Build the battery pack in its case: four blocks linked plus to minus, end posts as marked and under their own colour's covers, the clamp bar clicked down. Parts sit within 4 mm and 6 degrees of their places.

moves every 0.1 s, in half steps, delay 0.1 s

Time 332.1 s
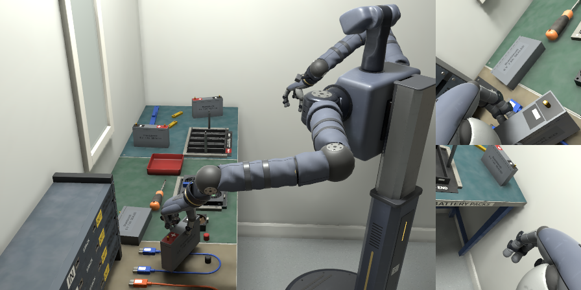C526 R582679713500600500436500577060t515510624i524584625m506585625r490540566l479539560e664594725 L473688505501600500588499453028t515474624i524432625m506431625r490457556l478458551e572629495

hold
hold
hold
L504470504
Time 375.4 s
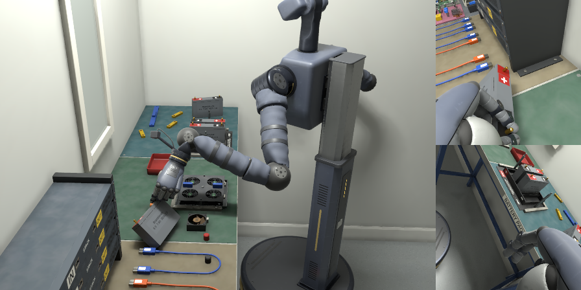C526 R591679769500600500419500441060t515510624i524584625m506585625r490540566l479539560e673666761 L449696553455589506509497600000t514462624i519447625m506454562r490458556l478458550e546682567

L524486498501498512500
L516492500t503481492i501520490r500499500
hold
L504500500498500502500
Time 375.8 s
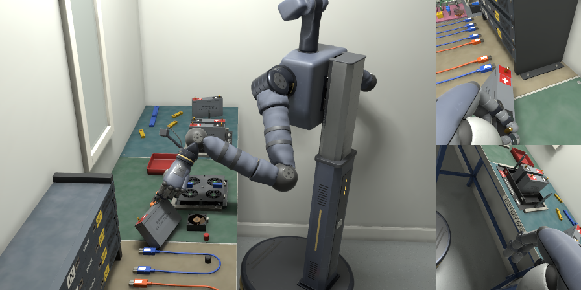C526 R591679769500600500419500441060t515510624i524584625m506585625r490540566l479539560e673666761 L452694553449586507508497600000t514461624i519447625m506454562r490457556l478458550e552685570

hold
hold
L510496499500500504500
L517492496501500506500
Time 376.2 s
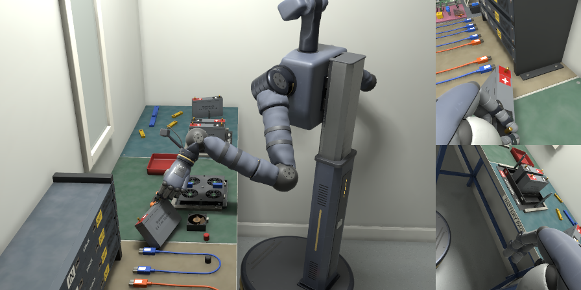C526 R591679769500600500419500441060t515510624i524584625m506585625r490540566l479539560e673666761 L452694553449585507509497600000t514462624i518447625m506454562r490457556l478458550e553685570

L521492494501500508500
L521492494501500510500
L521494494503498510500
L519494494503498510500
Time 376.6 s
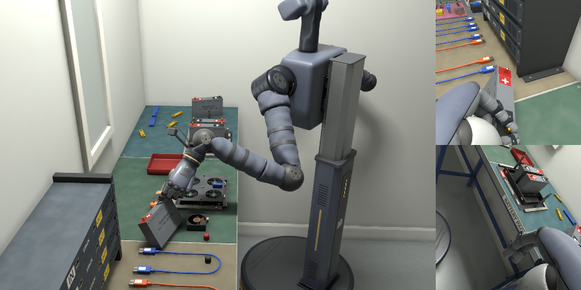C526 R591679769500600500419500441060t515510624i524584625m506585625r490540566l479539560e673666761 L456692551443582509509495599000t514462624i518447625m506454562r490457556l478458550e558686572

L519494494501500508500
L519494492501500508500
L519496492501500510500t505481493e533500513
L521498492501498510500t505480492i502517492
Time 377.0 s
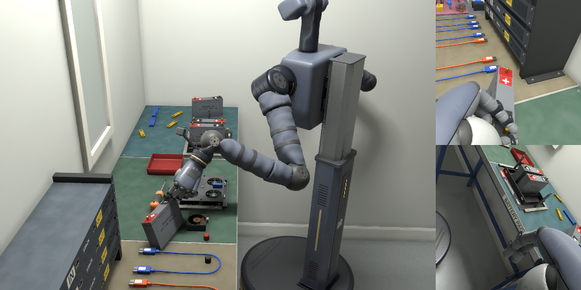C526 R591679769500600500419500441060t515510624i524584625m506585625r490540566l479539560e674666761 L459690550438577512510493599000t512461623i519453623m506454562r490457556l478458550e564687575

L519500490503498510500i501511494
L517500492503500510500t505483494i501510496
L517500494503500508500t504498501i499496503m500502512r500503510l501503509
L519500494503500508500
